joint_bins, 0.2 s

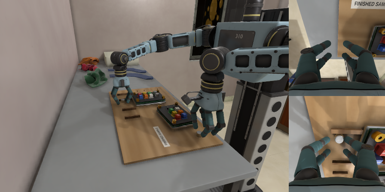R joints 81 30 -91 63 -91 79 31, 586 -189 28, 0 7 -100, -100 -4 0, 33, tips 18 -24 131, 19 25 131, -19 25 131, -19 -25 131. L joints 102 68 -108 127 -90 82 -32, 382 239 93, -1 0 -100, 0 -100 0, 28, tips 18 22 131, 19 -22 131, -19 -22 131, -19 22 131. Torso joints 651. Base. Camera 693 629 403, -25 -89 -39, -96 27 0

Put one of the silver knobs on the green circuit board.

128 131 128 133 128 128 130 47 128 131 127 128 125 127 128 125 127 128 131 127 128 128 128 128 128 128 128 65 128 128 128 128 128 128 128 128 128 128 128 128 128 128 128 128
